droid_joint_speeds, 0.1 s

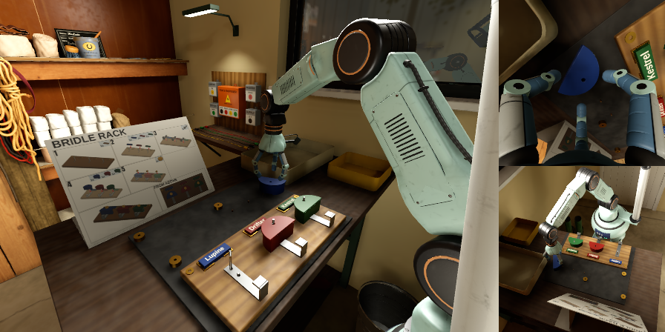R joints 9 22 83 2 62 -137, 524 -79 88, 0 0 -100, -61 79 0, 72, tips 0 -44 146, 38 22 147, -38 22 147. Torso joints 132. Base. Camera -48 410 446, 75 -52 -41, -56 -83 0

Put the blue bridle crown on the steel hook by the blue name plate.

[0.00, 0.09, 0.08, 0.00, -0.17, 0.04, 0.49, 0.000, 0.000, 0.000, 0.000, 0.000, 0.000, 0.000, 0.000, 0.000, 0.000, 0.000, 0.000, 0.00]
